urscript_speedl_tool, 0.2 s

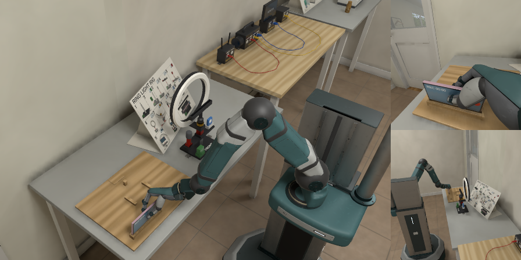R -147 1085 787, -49 72 -49, -76 -8 65, 3, tips 15 35 124, 22 52 126, 5 54 126. Base. Camera 1148, 2 65 76, 100 -3 0

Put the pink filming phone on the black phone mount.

speedl(in_tool([0.083, 0.009, -0.086, 0.00, 0.00, 0.00]), a=5)
rq_move(255)
set_thumb([0.000, 0.000, 0.000])
set_index([0.000, 0.000, 0.000])
set_middle([0.000, 0.000, 0.000])
set_base([0.000, 0.000, 0.00])
